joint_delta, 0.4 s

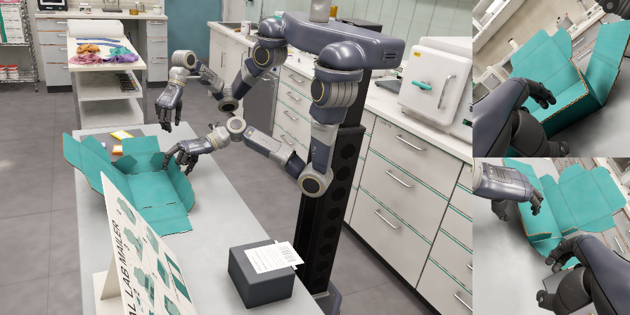R joints 58 43 -58 111 59 -95 -18, 440 -201 981, -4 -4 -100, 70 71 -5, 38, tips 16 21 124, 23 77 126, 6 71 125, -9 40 65, -21 39 59. L joints -90 8 42 99 -59 -63 58, 464 -25 902, 49 4 -87, -87 -6 -50, 60, tips 15 -8 124, 24 -83 126, 6 -84 125, -10 -41 62, -22 -40 55. Torso joints 610. Base. Camera 692 1060 1519, -33 -83 -46, -94 34 7

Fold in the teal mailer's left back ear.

R500500500500500500500502t499498501i500498500m500503501r500500501l500500501 L500500500500500500500520t500510500i500489500m500491500r500500504l501501504 B500500500
